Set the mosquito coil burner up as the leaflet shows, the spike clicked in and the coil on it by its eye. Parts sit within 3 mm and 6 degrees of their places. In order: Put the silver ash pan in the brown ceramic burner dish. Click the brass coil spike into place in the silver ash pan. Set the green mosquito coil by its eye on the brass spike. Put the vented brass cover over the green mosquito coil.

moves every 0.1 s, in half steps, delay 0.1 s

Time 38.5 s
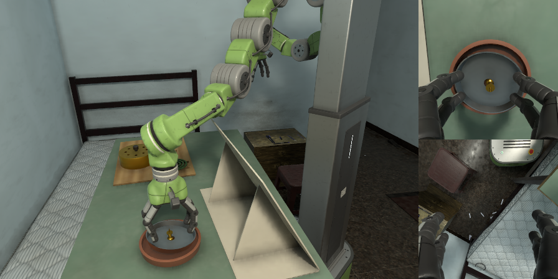C522 R563580655500600500429500430126t518426647i518574647m482574647r482426647e606539595 L470624402500600498405500468072t518544647i518456646m482456647r482543647e513544465

L501510502
L499506498
L497502497
L497498497
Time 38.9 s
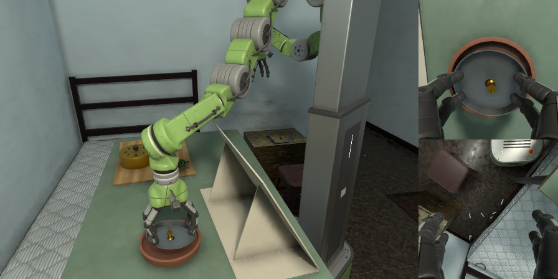C522 R563580655500600500429500430126t518426647i518574647m482574647r482426647e606539595 L469626403500600499405500468072t518544647i518456646m482456647r482543647e513544465

L499498496
L499498498
L499498498
L497498499
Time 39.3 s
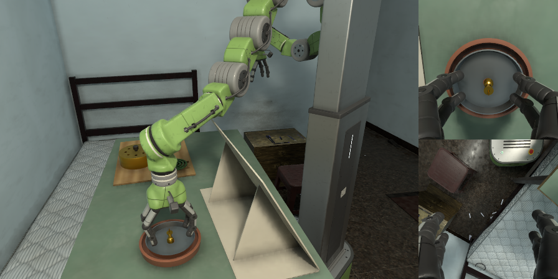C522 R563580655500600500429500430126t518426647i518574647m482574647r482426647e606539595 L468626402500600499405500468072t518544647i518456646m482456647r482543647e512543463

L499498498
hold
hold
hold
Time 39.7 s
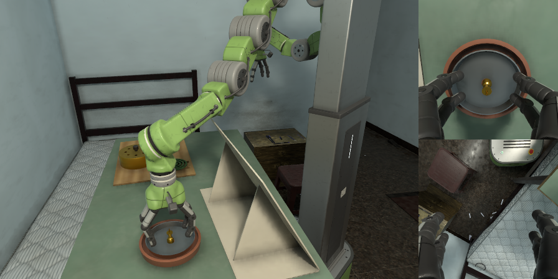C522 R563580655500600500429500430126t518426647i518574647m482574647r482426647e606539595 L468626401500600499405500468072t518544647i518456646m482456647r482543647e511542463

L499484496t500505500i500494500m500494500r500506500
L494472496t500511500i500489500m500489500r500512500
L480468508500494500500t500513500i500487500m500487500r500514500
L465470527500486500500
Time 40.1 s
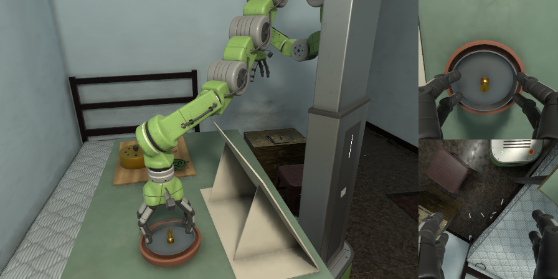C522 R563580655500600500429500430126t518426647i518574647m482574647r482426647e606539595 L467622401500600498405500467086t518551647i518449647m482449647r482551647e511541463

L449476546500478500500i500495500
L440486565500474500500
L433490574500474500500
L434496582502474499500
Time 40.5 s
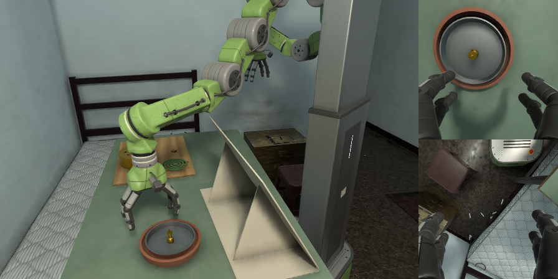C522 R563580655500600500429500430126t518426647i518574647m482574647r482426647e606539595 L456618410500600498411499454099t518558647i518443647m482443647r482558647e507543468

L442496586503474501500
L448498592501474502500
L456496595501474502500
L463496596503474501500
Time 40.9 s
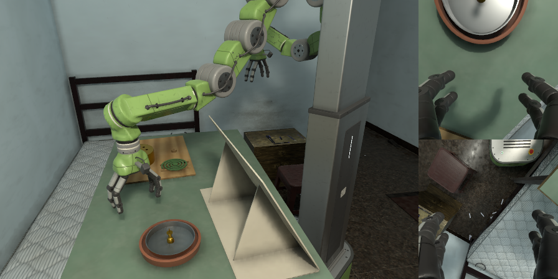C522 R563580655501600500429500430126t518426647i518574647m482574647r482426647e606539595 L441618432501600498424499435099t518558647i518442647m482443647r482558647e502546477

L475496600502474499500
L482496602500474500500
L494498604501474502500
L504496606503472501500
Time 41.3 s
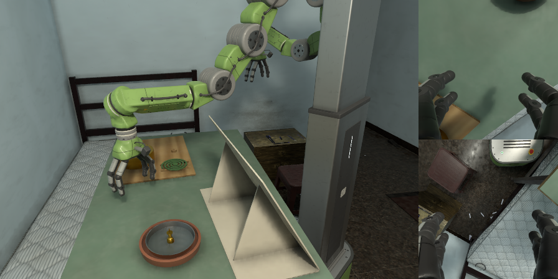C522 R563580655501600500429500430126t518426647i518574647m482574647r482426647e606539595 L435617454501600498439499421099t518558647i518442647m482443647r482558647e503551489

L515496604503472501500
L525496602503474501500
L535498600502474499500
L543498597502474499500
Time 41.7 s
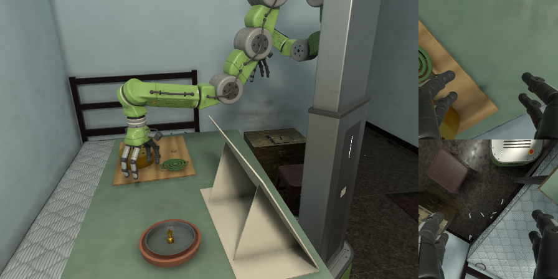C522 R563580655501600500429500430126t518426647i518574647m482574647r482426647e606539595 L438617474500600499454499411099t518558647i518442647m482443647r482558647e511557500

L552498593502474499500
L558496587502474499500
L562498581502474499500
L561500573502474499500
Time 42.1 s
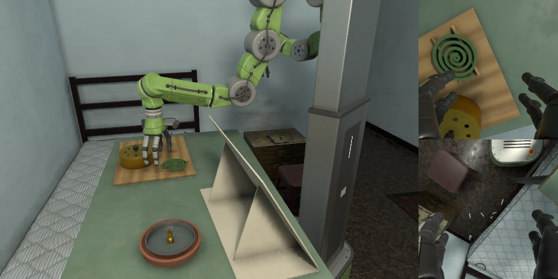C522 R563580655501600500429500430126t518426647i518574647m482574647r482426647e606539595 L450616497500600499476499403099t518558647i518442647m482443647r482558647e524563508

L553506558502474499500
L541514544502476499500
L526522526502482499500
L511524511502490499500
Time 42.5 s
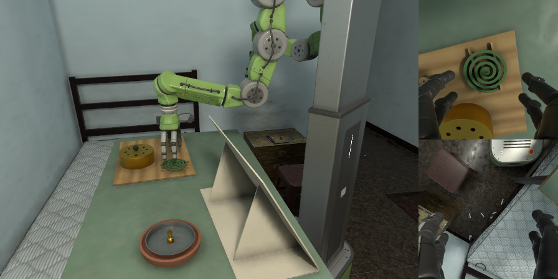C522 R563580655500600500429500430126t518426647i518574647m482574647r482426647e606539595 L460618510500600499495499400099t518558647i518442647m482443647r482558647e536565512

L503514501502496499500
hold
hold
hold
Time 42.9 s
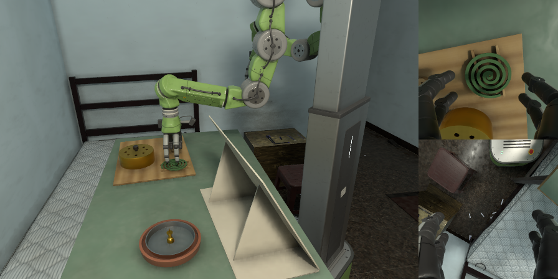C522 R563580655500600500429500430126t518426647i518574647m482574647r482426647e606539595 L461621510501600500498500400099t518558647i518442647m482443647r482558647e537565512

hold
hold
L503500497
hold
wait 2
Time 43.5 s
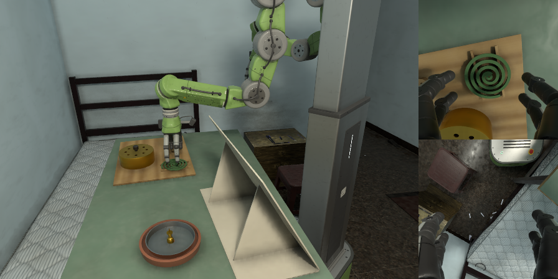C522 R563580655500600500429500430126t518426647i518574647m482574647r482426647e606539595 L461621510500600500498500400099t518558647i518442647m482443647r482558647e537566512

L500506500
L500514500
L500520500501498502500
L503526501
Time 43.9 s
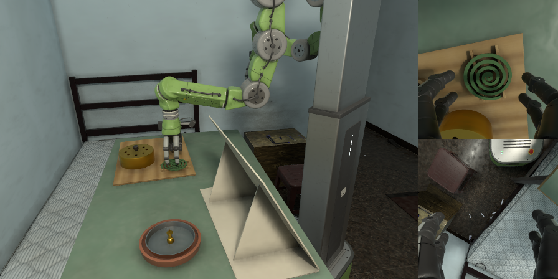C522 R563580655500600500429500430126t518426647i518574647m482574647r482426647e606539595 L461623510500600500498500400099t518558647i518442647m482443647r482558647e537566512

L502530499
L502528499
L502524499
L502520499
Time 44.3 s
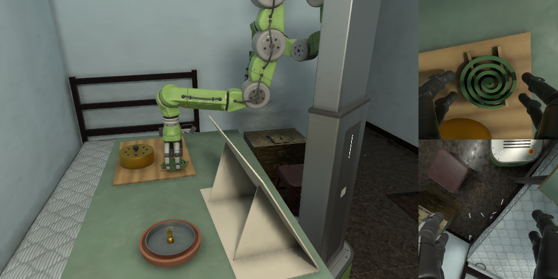C522 R563580655500600500429500430126t518426647i518574647m482574647r482426647e606539595 L461630510500600500499500400099t518558647i518442647m482443647r482558647e538566512

L502512499
L502506499
L502502499
L502500499
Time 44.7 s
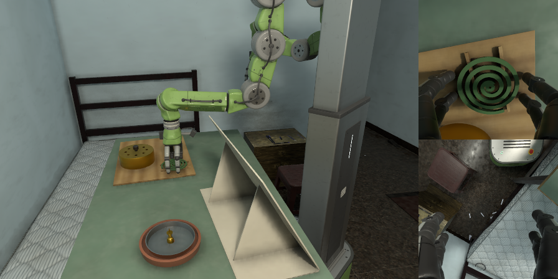C522 R563580655500600500429500430126t518426647i518574647m482574647r482426647e606539595 L461632510500600500499500400099t518558647i518442647m482443647r482558647e538566512

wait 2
Lt500494500i500505500m500505500r500495500
hold
Li500505500
Li500505500m500505500r500495500
Li500505500m500505500r500495500
